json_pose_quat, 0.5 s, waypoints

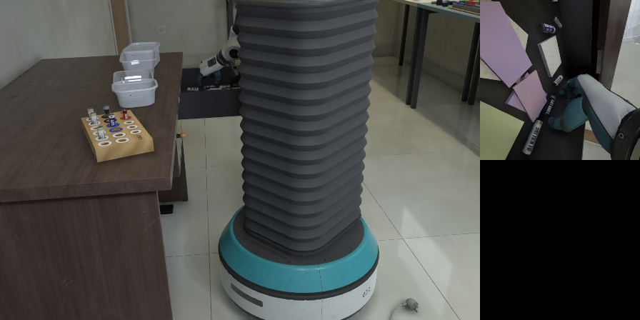R -202 -640 612, -36 -52 -77, 82 -57 0, 38, tips 15 10 124, 15 83 126, 6 44 74, -10 40 66, -21 39 60. Base. Camera 1106 797 1141, -65 -63 -42, -68 73 -3
{"arm": {"position": [-0.202, -0.640, 0.612], "rotation": [0.157, 0.833, 0.437, -0.301], "gripper": 0.038, "thumb": [0.015, 0.010, 0.124], "index": [0.015, 0.083, 0.126], "middle": [0.006, 0.044, 0.074], "ring": [-0.010, 0.040, 0.066], "little": [-0.021, 0.039, 0.060]}, "base": [0.000, 0.000, 0.000]}

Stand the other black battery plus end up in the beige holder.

{"arm": {"position": [-0.203, -0.639, 0.596], "rotation": [0.156, 0.833, 0.437, -0.301], "thumb": [0.015, 0.011, 0.125], "middle": [0.006, 0.044, 0.073]}}
